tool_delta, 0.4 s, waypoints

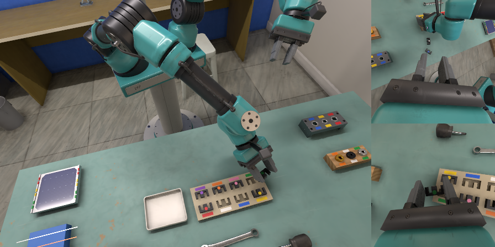R 186 594 236, 47 63 -62, -83 7 -56, 41. L 241 373 490, -34 67 -66, -94 -19 29, 28. Camera 663, -7 80 59, 100 9 0

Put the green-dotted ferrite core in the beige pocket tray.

R491519499473487517490 L500500500500500500500
